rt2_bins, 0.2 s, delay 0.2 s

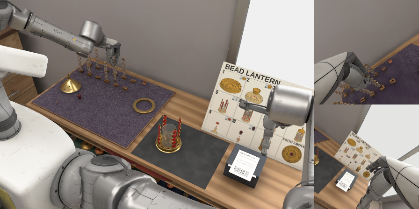R 474 -500 322, 0 0 -100, 100 0 0, 104, tips 9 -10 133, 25 112 135, 6 113 135, -11 113 131. L 752 247 145, 0 0 -100, -100 1 0, 0, tips 17 -41 133, 18 -57 135, 7 -47 71, -11 -44 64. Base. Camera -176 -509 939, 65 37 -67, 50 -86 2

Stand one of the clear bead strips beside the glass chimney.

0 128 128 128 128 128 128 0 128 128 128 128 128 128 128 128 128 128 128 128 126 123 129 128 128 128 255 128 128 128 128 128 128 128 128 128 128 127 127 128 128 128
